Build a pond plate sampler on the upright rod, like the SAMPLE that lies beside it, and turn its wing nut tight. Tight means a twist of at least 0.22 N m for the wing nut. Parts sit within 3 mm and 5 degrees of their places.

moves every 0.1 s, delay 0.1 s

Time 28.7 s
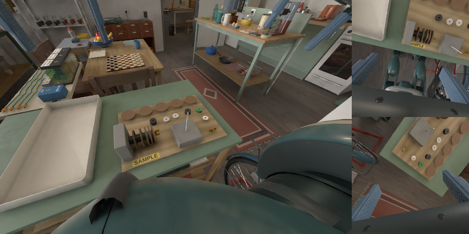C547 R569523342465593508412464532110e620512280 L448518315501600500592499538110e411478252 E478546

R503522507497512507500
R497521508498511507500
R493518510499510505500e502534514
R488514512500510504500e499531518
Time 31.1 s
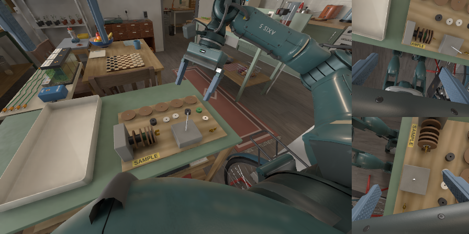C547 R509558336467589469431499572110e592535324 L448518315501600500592499538110e411478252 E478546

hold
hold
hold
R500509500
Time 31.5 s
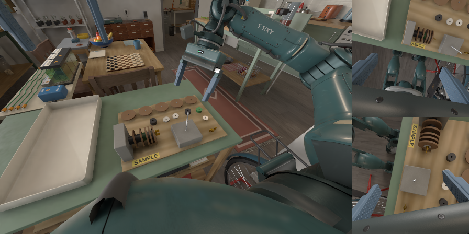C547 R509558335467589469431500572110e591534324 L448518315501600500592499538110e411478252 E478546

R500519500
R500529500
R500533501
R500529500
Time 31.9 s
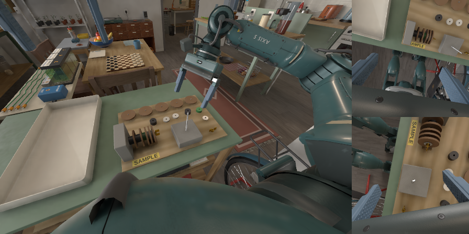C547 R509567335467589469431500572110e593537323 L448518315501600500592499538110e411478252 E478546

R500521500
R500511500
hold
hold
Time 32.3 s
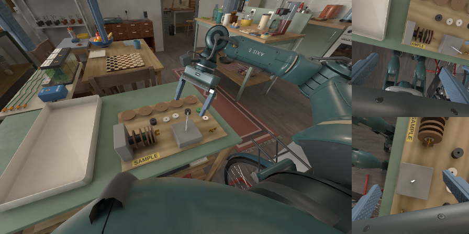C547 R509575335467589469431500572110e594540322 L448518315501600500592499538110e411478252 E478546

hold
R501506508500500500492
R502513518500500500475
R503521529
R504526536500500500472
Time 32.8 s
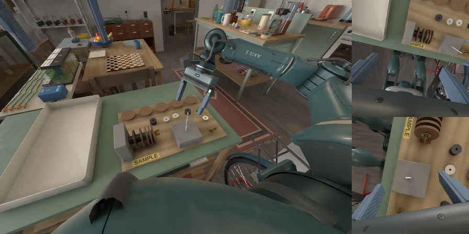C547 R510580342467589469431500572088e592542323 L448518315501600500592499538110e411478252 E478546

R504529538
R505531539500500500473
R504532539e483507509
R504532538500500500483
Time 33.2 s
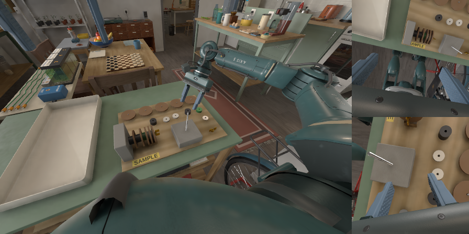C547 R512591356467589468431500572057e588545326 L448518315501600500592499538110e411478252 E478546

R504531535
R503530530
R502525521
R501519513
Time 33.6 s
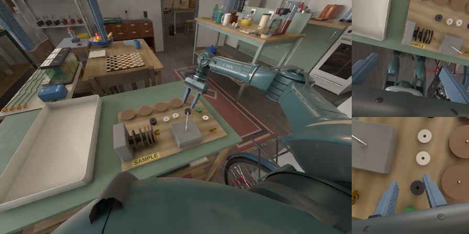C547 R513603370467589468430500572044e579549329 L448518315501600500592499538110e411478252 E478546

R501510506
R500503502
hold
hold
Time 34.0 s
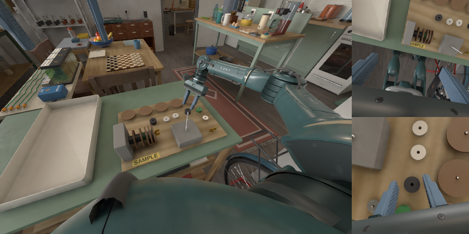C547 R513607372467589469431500572044e576551330 L448518315501600500592499538110e411478252 E478546

hold
R502505501
R503512502
R503518501
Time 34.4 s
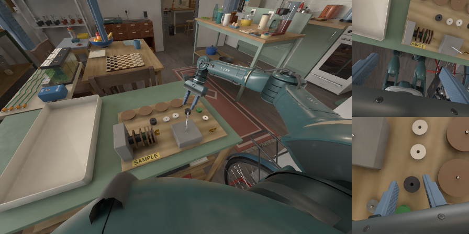C547 R514608373468589469431500572044e577551330 L448518315501600500592499538110e411478252 E478546

R501520500500500500494
R500516500
R500512500
R500506501
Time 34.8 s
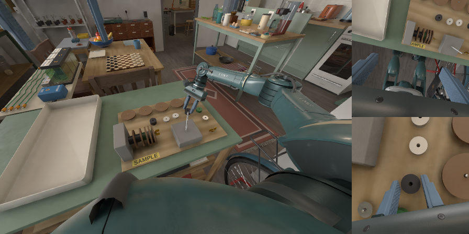C547 R514616373468589469431500572038e575555330 L448518315501600500592499538110e411478252 E478546

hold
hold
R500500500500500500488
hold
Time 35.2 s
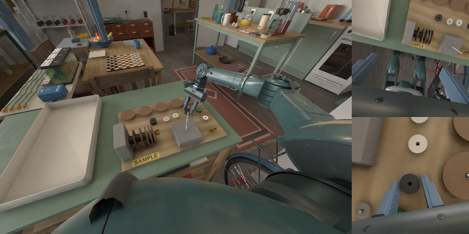C547 R514616373468589469431500572037e575555330 L448518315501600500592499538110e411478252 E478546

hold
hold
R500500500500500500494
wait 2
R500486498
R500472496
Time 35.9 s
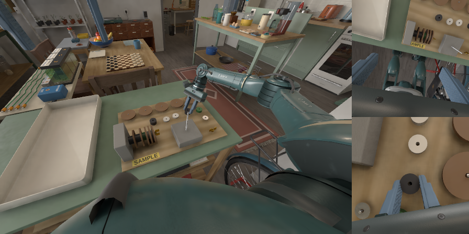C547 R514616373468589469431500572031e575555330 L448518315501600500592499538110e411478252 E478546

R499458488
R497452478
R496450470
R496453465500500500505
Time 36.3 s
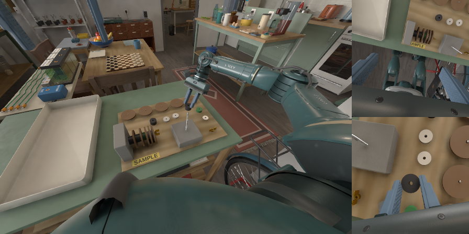C547 R513596365467589469431500572025e583547328 L448518315501600500592499538110e411478252 E478546

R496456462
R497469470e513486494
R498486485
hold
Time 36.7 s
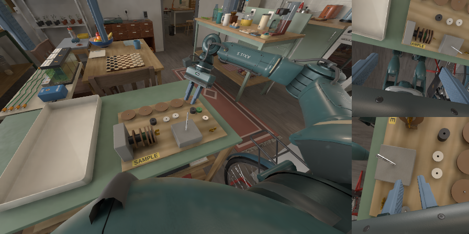C547 R512583353467589469431499572027e589542325 L448518315501600500592499538110e411478252 E478546

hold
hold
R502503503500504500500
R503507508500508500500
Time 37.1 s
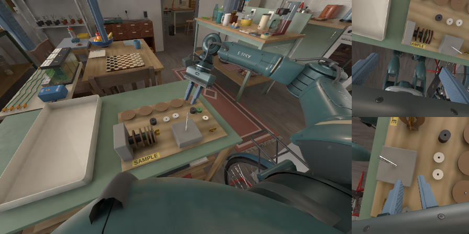C547 R512583353467589469431500572027e589542325 L448518315501600500592499538110e411478252 E478546

R506512514500512500500
R508515518500516500500
R509518521500518500500
R509520522500518500500
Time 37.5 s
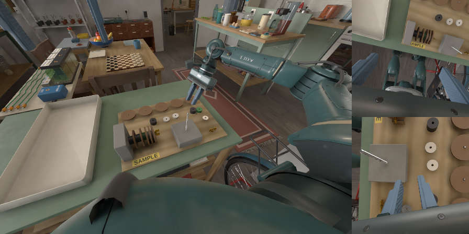C547 R515588359462589476446500584027e592544324 L448518315501600500592499538110e411478252 E478546

R510522522500518500500
R510521522500518500511
R509521521500518500500
R508521520500518500512
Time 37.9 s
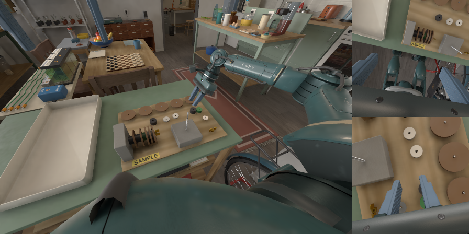C547 R519597368457589486470500595037e594546322 L448518315501600500592499538110e411478252 E478546

R507520516500518500500
R506517513500517500500
R503513508500514500500
R501509504500511500500
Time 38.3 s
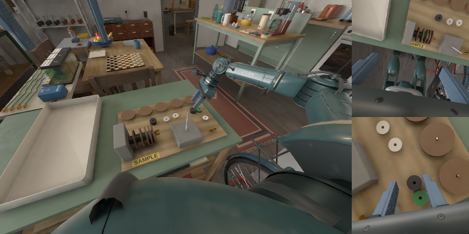C547 R521606375455589498497500600045e595549320 L448518315501600500592499538110e411478252 E478546

R500505501
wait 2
R500500500
R500501500
R500506500
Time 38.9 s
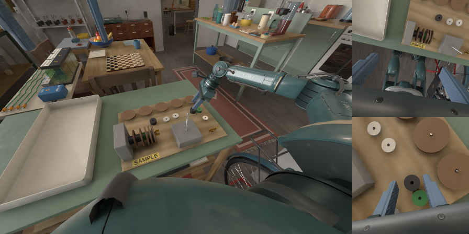C547 R522607375455589500501500600045e596549320 L448518315501600500592499538110e411478252 E478546

R500513500
R500518500
R500519499500501500493
R499516499
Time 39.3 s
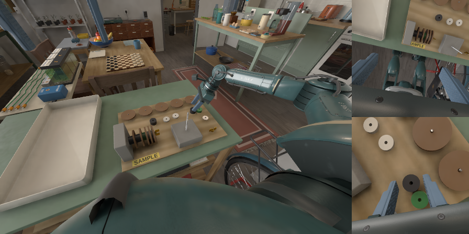C547 R522612375455589500501500600045e596551320 L448518315501600500592499538110e411478252 E478546

R500512500
hold
R500502500
R500500500
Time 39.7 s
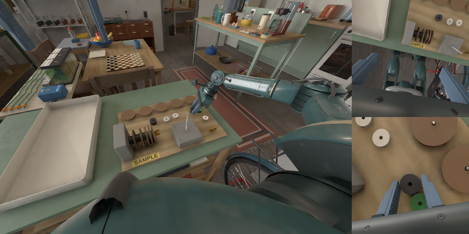C547 R522617375455589501502500600038e595553320 L448518315501600500592499538110e411478252 E478546

R500500500500500500488
hold
hold
hold
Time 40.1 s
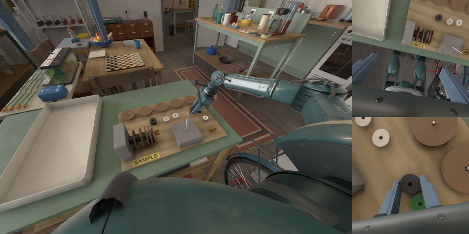C547 R522617375455589501502500600033e595553320 L448518315501600500592499538110e411478252 E478546

hold
R500500500500500500490
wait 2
R500489499500496500500
R500477497500492500500
R497464490500487500500e502486501
R495458481500484500500e504483500
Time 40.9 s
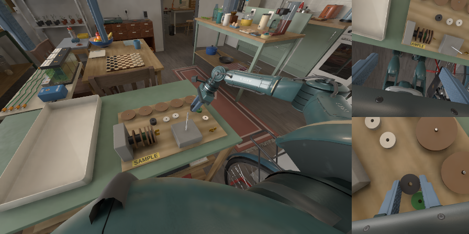C547 R521611374455589497495500600033e595551320 L448518315501600500592499538110e411478252 E478546

R492456474500482500500
R491458470500482500500
R490460467500482500500
R490463465500482500500
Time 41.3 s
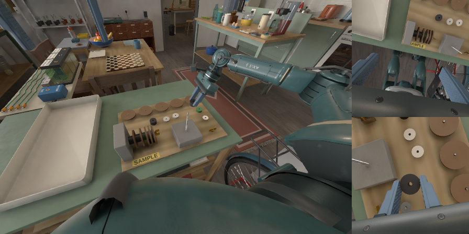C547 R518592363457589487470500595033e597545320 L448518315501600500592499538110e411478252 E478546

R489466462499481500500
R488470460499481500500
R487476459500482500500
R488484460500483500500
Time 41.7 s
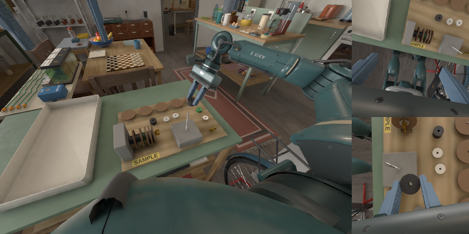C547 R513579347462589475446500584033e596541320 L448518315501600500592499538110e411478252 E478546

R490494468500486500500
R493501478499489500500
R496503489499494500500
R499502496
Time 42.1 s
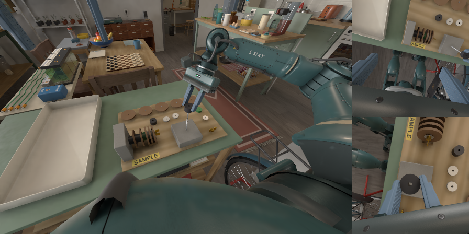C547 R509576335467589469431500572033e595541322 L448518315501600500592499538110e411478252 E478546

hold
hold
hold
R499502501
R499504501
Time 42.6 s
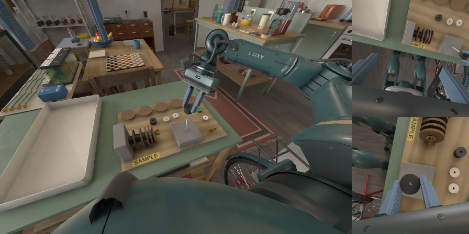C547 R509577335467589468431500572033e595541322 L448518315501600500592499538110e411478252 E478546

R499505500
R500505500
R500505500
R501504500
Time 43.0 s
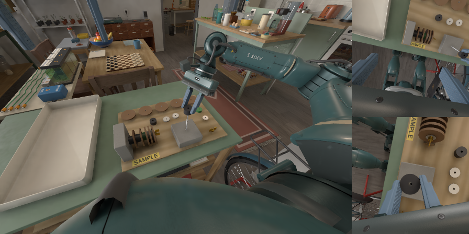C547 R509579335467589468431500572033e594542322 L448518315501600500592499538110e411478252 E478546

R500503500
hold
hold
hold
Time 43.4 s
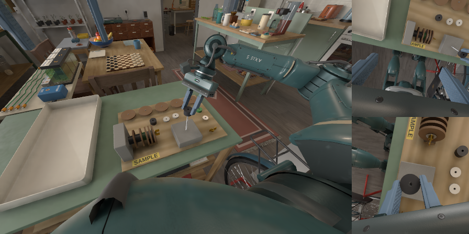C547 R509580335467589468431500572033e595542322 L448518315501600500592499538110e411478252 E478546

R500506500
R500514500
R500525500e502505498
R500532500e502506498
R500536500
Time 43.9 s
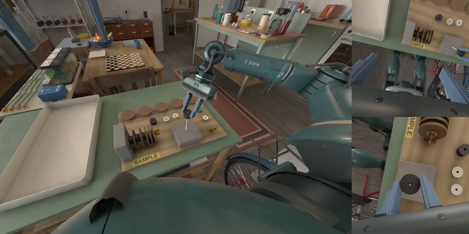C547 R509586335467589468431500572033e595544321 L448518315501600500592499538110e411478252 E478546

R500536500
R500532500
R500527500
R499520500
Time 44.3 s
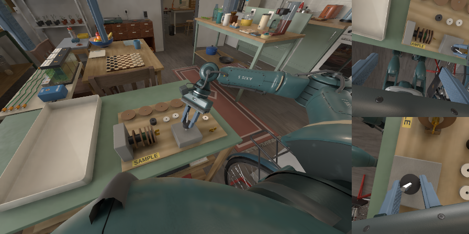C547 R509600335467589468431500572033e595548321 L448518315501600500592499538110e411478252 E478546

R499513500500500500511
R499506500
hold
hold
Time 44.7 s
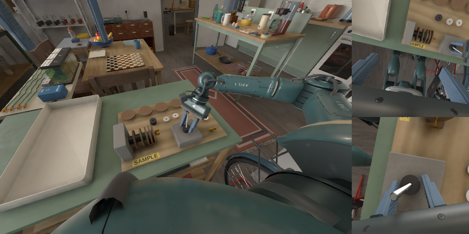C547 R509606335467589468430500572044e594550321 L448518315501600500592499538110e411478252 E478546

hold
hold
R500488500500503500500
R500474501500505500500
R500459501500508500500
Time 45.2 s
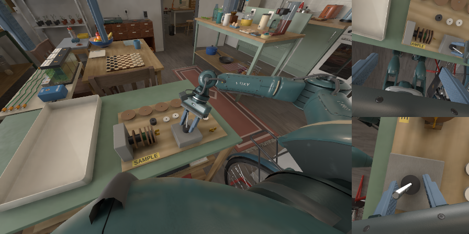C547 R509601335466589470433500574044e595548320 L448518315501600500592499538110e411478252 E478546

R500450501500511500500
R500446502500512500500
R501450506500512500500
R503467522500512500500e500487501
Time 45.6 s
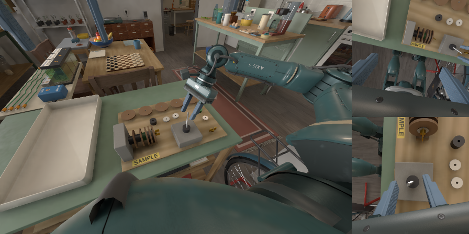C547 R509580336462589476446500584044e598542319 L448518315501600500592499538110e411478252 E478546

R506486539500512500500e497492503
R508504549499512500500
R509515551499512500506
R509522551500512500500
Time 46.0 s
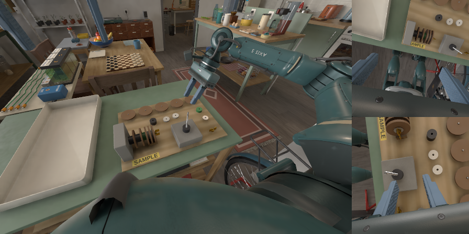C547 R512578352458589481460501592046e596540321 L448518315501600500592499538110e411478252 E478546

R508525551501512500515
R508527550501512500500
R508529549500512500519
R508531548500512500500
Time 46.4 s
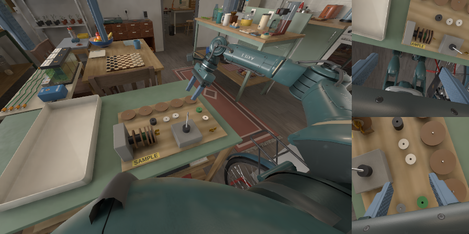C547 R515588373456589489476501597069e591543324 L448518315501600500592499538110e411478252 E478546

R508533546501512500512
R508533544501512500500
R507533540501512500500
R505528530500510500500
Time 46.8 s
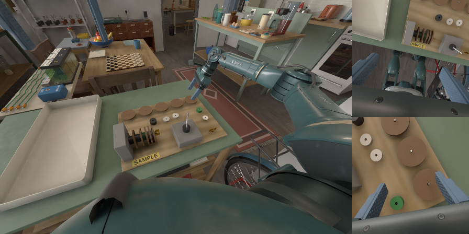C547 R519602394454589497495501600086e579549329 L448518315501600500592499538110e411478252 E478546

R503522518500507500500
R501512509
R500505503501501499500
hold
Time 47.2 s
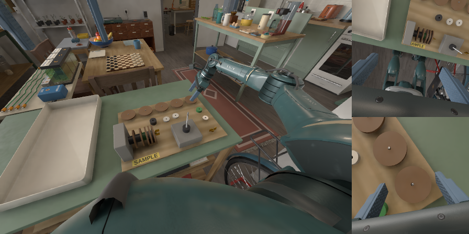C547 R520608399454589500502501600086e575552330 L448518315501600500592499538110e411478252 E478546

hold
R503504500
R504509500
R504515500
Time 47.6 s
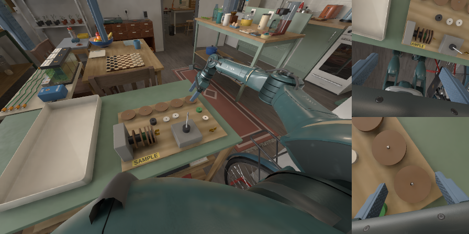C547 R521610399455589501502500600086e576552330 L448518315501600500592499538110e411478252 E478546

R502516500500500501491
R500514500
R500510500
R500505500
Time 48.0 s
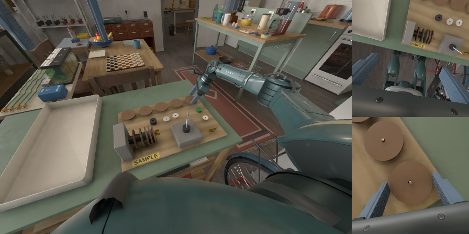C547 R521615399454589500502500600077e575555330 L448518315501600500592499538110e411478252 E478546

hold
hold
R500500500500500500489
hold
hold
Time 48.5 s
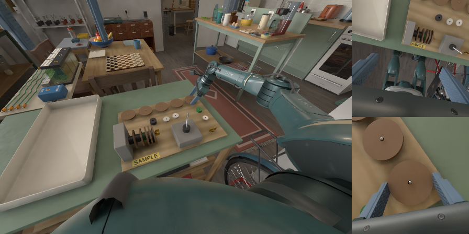C547 R521616399454589501502500600070e575555330 L448518315501600500592499538110e411478252 E478546

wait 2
R499500500500500500494
hold
R500500500
hold
R500494499500499500500
R500482497500496500500
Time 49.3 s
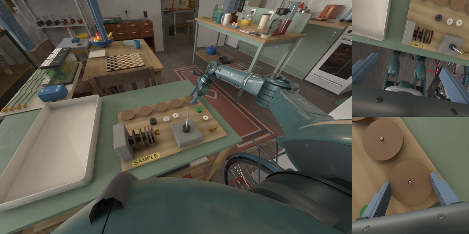C547 R521616399454589500501500600070e575555330 L448518315501600500592499538110e411478252 E478546

R498470489500491500500
R496462476500487500500
R494460466500485499500e522481494
R493462460500485500500e524483491
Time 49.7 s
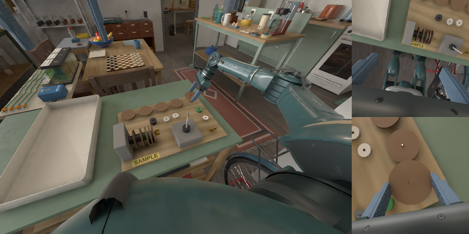C547 R520603392455589495488500599070e579551329 L448518315501600500592499538110e411478252 E478546

R492466456500484500500e522487490
R493468454500484500500e519490491
R492471453499484500500e516489492
R491473451499484500500
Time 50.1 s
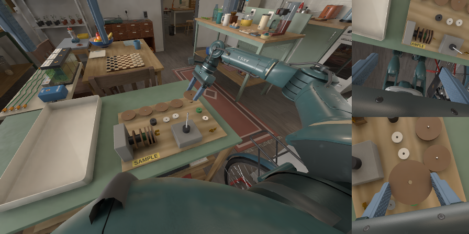C547 R517590374457589485466499594070e588545326 L448518315501600500592499538110e411478252 E478546

R491476450500484500500
R491479448500484500500
R491485448499485500500
R491490449499484500500
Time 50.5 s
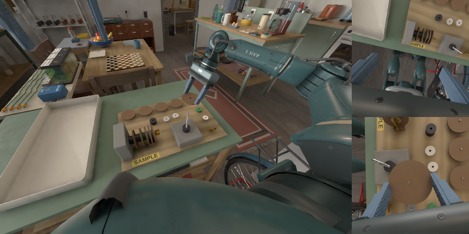C547 R513580353462589476446499584070e593541323 L448518315501600500592499538110e411478252 E478546

R493496457499486500500
R494502467500489500500
R496504480500493500500
R498502492
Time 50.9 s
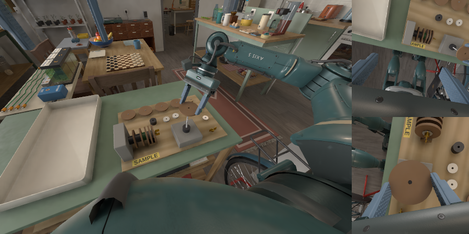C547 R510579336467589469432500573070e595541321 L448518315501600500592499538110e411478252 E478546

R500500498499499500500
R500500500
hold
hold
